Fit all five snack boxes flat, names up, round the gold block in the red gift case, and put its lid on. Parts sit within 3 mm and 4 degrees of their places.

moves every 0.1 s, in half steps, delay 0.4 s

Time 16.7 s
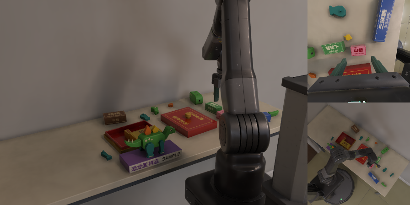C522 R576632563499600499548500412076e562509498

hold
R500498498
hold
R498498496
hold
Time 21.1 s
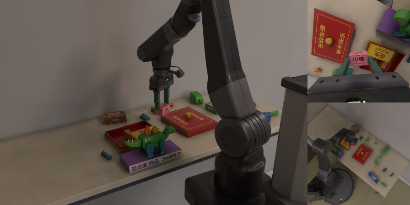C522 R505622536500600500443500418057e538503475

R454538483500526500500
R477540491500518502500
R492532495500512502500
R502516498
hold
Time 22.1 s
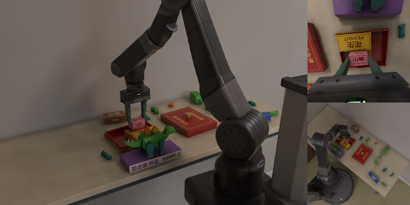C522 R481633528500600500416500445057e522509476

R502510500
R502518500
R502526498
R502532498
R502530498
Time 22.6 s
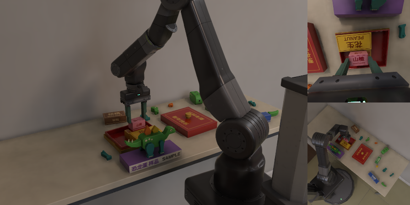C522 R482633528500600499416500445057e522509476

R502524500
R502512498
R502502498
hold
hold
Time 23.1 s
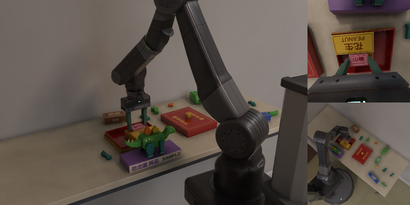C522 R482641528500600499416500445057e518512479

hold
hold
R502500500
hold
hold
R502500500500500500514
R502500500500500500508
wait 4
R502486498
R504466500
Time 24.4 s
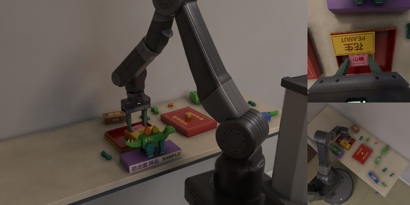C522 R482642528500600499416500445058e517513480

R519450510
R543446527
R566456544500500500504
R580472555
R586488560
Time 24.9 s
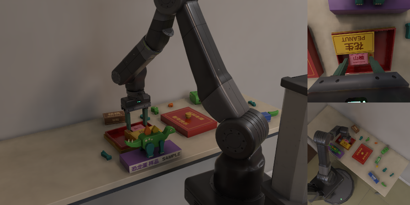C522 R482639528500600499416500445065e519511479

R588496560
R588498560
R588498560
R586500562
R586500562
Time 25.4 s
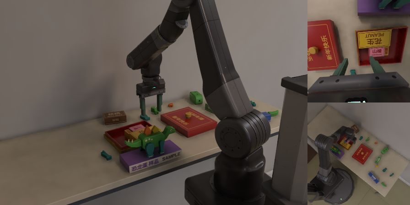C522 R499630540500600499416499445069e530507481

R588500560
R586498558
R586498558502498500500
R586498560
R588498560
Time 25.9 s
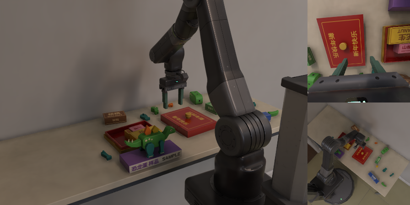C522 R522630557500600499416499445069e539509491

R586500560
R584500560
R582500558
R575506551
R560518541502500498500
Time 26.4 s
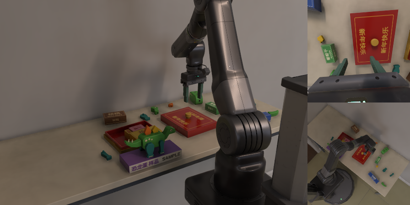C522 R545630573499600499417499444069e548513502

R539528527
R519530512
R506522505
hold
R500500498
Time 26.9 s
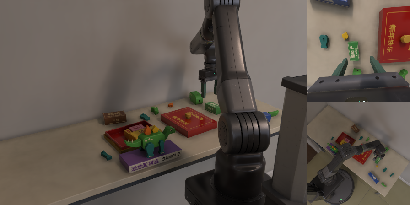C522 R566632588500600499417499444069e557520513

hold
hold
hold
hold
R496498496
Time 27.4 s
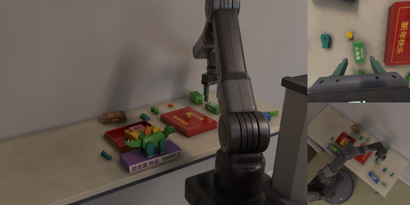C522 R569637590500600500417500444069e558523516

hold
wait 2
R500516496
R500532496
R500538498
R498532498
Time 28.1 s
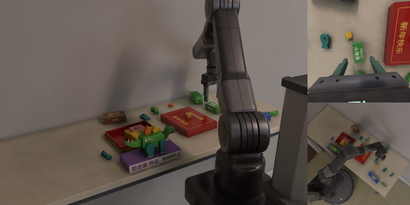C522 R568637590500600500417500445069e558523516

R498518498
hold
hold
R500498496500500500463
hold
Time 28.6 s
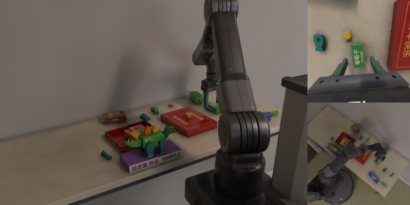C522 R568645590500600500417500445069e557526519

hold
hold
hold
hold
R498494498
R498474498500500500494
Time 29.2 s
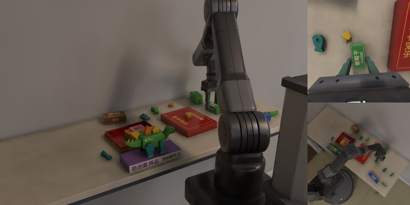C522 R568645590500600500417500445038e557526520

R496452498
R483430488
R464420476
R440428461
R419450451
R408470443
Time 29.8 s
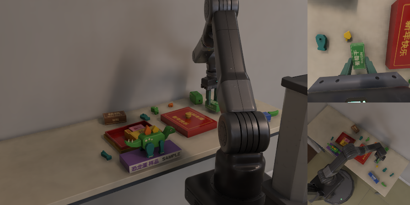C522 R568640590500600500417500445037e557524517

R406482441
R406490441
R406494441
R406498441500502502500
R406498439
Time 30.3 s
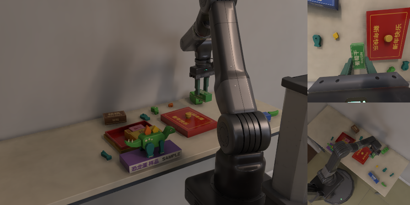C522 R551625580501600500417500445037e551513503

R404498439
R404498441
R406500441
R408500443
R408502441
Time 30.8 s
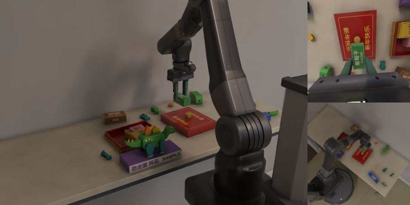C522 R526624564500600500416500445037e541509492

R412510444
R429524454
R449538468
R474540483
R491534493
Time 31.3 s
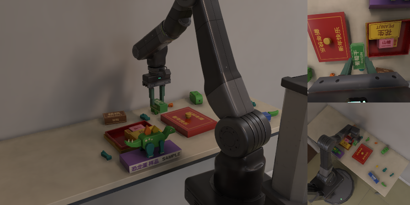C522 R500624549500600500416500445037e532508483

R500518498
R502504498
hold
hold
hold
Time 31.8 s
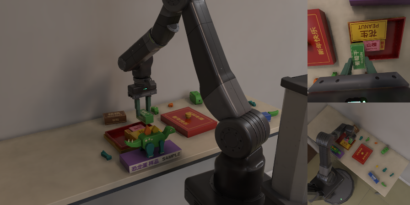C522 R488633541500600500416500445037e523511484

hold
R504498500
hold
R504500500
hold
R502498498
hold
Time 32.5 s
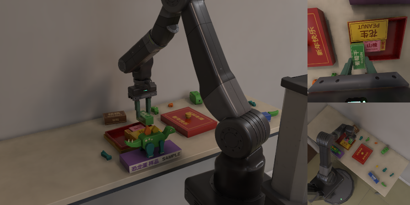C522 R488634541500600500416500445037e523511484

hold
R500502498
R500508498
R502514498
R502522498
R502530498
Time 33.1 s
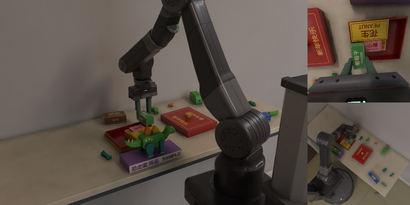C522 R488634542500600500416500445037e523511484

R502532498
R502528498
R502518498
hold
hold
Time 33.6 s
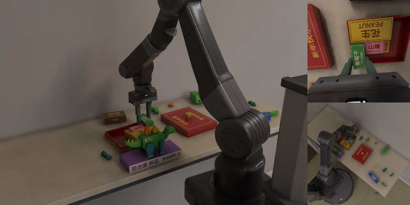C522 R488640541500600500416500445037e521513486

hold
R500500498500500500514
R500500498500500500508
hold
R502498500
R502486500500502500500
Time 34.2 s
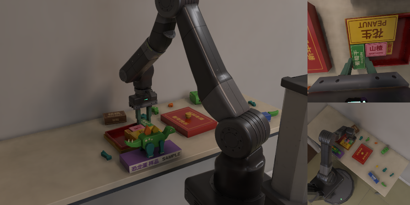C522 R488643541500600500416500445037e519515488

R502466498500506500500
R516450500500512500500
R542444503500524500500
R566452507500534500524
R581468509500536500500
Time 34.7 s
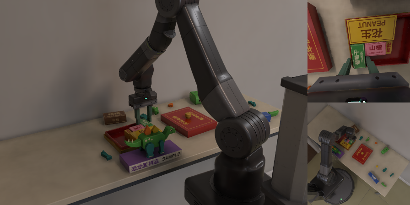C522 R488642541500600500416500446045e519515488

R590482508500536500500
R592492508500536500500
R591496510500536500500
R591500510500536498500
R592498508500538498500
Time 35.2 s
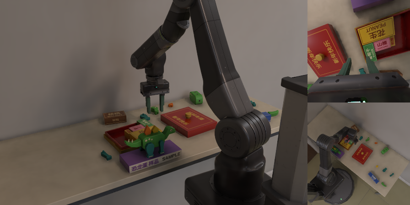C522 R503630543500600500405500470049e530508483

R592498508500538498500
R592500508500536500500
R591500510500536500500
R591498510500536498500
R592498508500536498500
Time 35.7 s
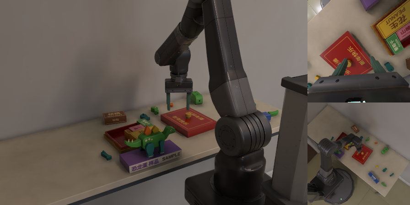C522 R527630546500600499400500504069e542505483

R592500508500536498500
R591500510500536498500
R591500510500536498500
R592498508500536500500
R590498508502536500500
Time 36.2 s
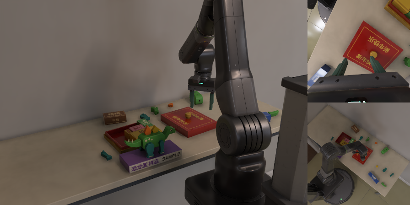C522 R552630549499600499407500537069e552504485

R589498510502536498500
R589498510500536498500
R592500508500536498500
R590500508500536498500
R590500508500536498500
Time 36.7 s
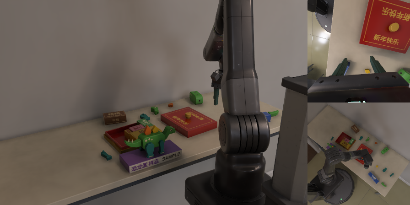C522 R576630552499600500425499566069e561505488

R581506509500534500500
R568518506500530500500
R546526503500524498500
R524530501500518498500
R508522499500512498500
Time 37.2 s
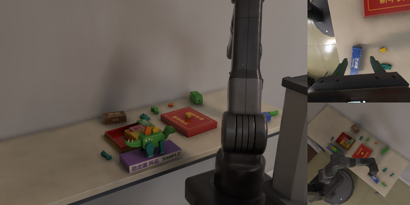C522 R601630554500600500451500587069e572507493

R500510498
hold
hold
hold
hold
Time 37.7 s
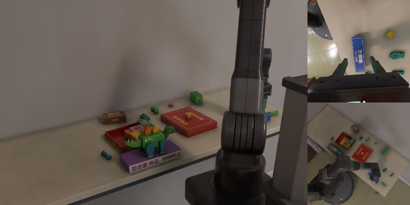C522 R610637555500600499468500595069e578511499

hold
R496498498
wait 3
R498514498
R498530498
R498534498
R498526498
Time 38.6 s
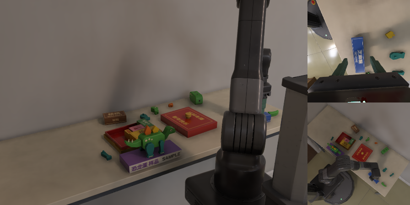C522 R609637555500600500468500595069e578511499

R498514498
hold
hold
R498498498502500500463
hold
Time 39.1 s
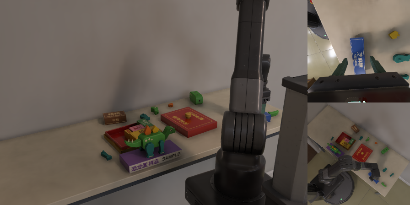C522 R609643555500600500468501595069e579514503

hold
hold
hold
hold
R500494498
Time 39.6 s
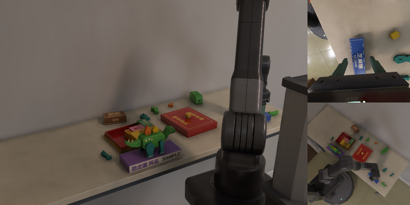C522 R609644556500600500468500595069e579514504

R500476498
R496454498500500500493
R483434494500498500504
R465422492500496500500
R439430487500496500500
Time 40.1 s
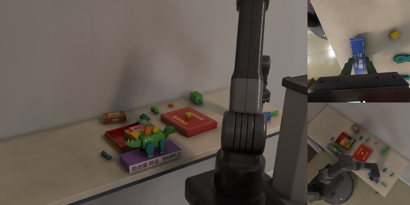C522 R609644555500600500468500595037e579514503

R415448482500496500500
R402468481500496500500
R398480480500494502500
R398488480500494502500
R396494480500496502500
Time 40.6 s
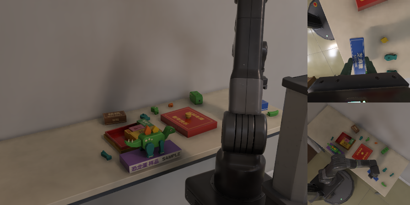C522 R602627554500600500466500594037e573506491

R394498480500496500500
R394500480500494500500
R396500480500494502500
R396498480500496502500
R396498480500496502500
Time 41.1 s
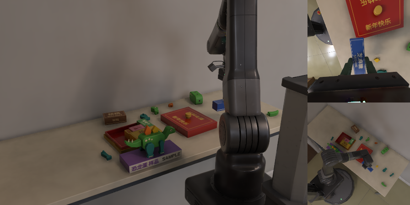C522 R575622549500600500462500592037e562502481

R396500480500496502500
R395500482500494502500
R395498482
R395498482500496502500
R396500480500494502500
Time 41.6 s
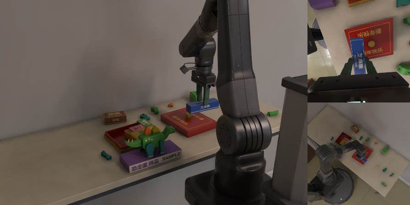C522 R547622544501600500457500590037e553501476

R396500480
R395500482500496500500
R395500482500494500500
R395500482500494502500
R396498480500496502500
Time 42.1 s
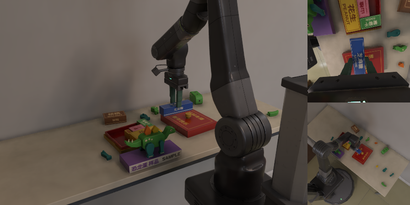C522 R519622539500600500453500588037e543502475

R398500480500496502500
R399506483500494502500
R405514483
R425528486500496502500
R449538490
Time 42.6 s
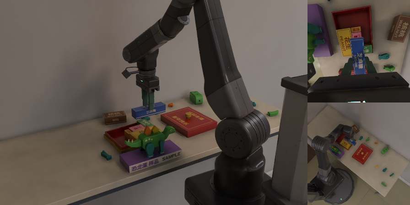C522 R491622535501600500449500586037e531505475

R474538495
R492530497500498500500
R502516498
hold
hold
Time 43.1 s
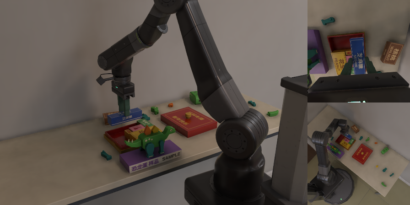C522 R468628531500600500446500584037e517511477

hold
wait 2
R504498500
hold
R504498498
hold
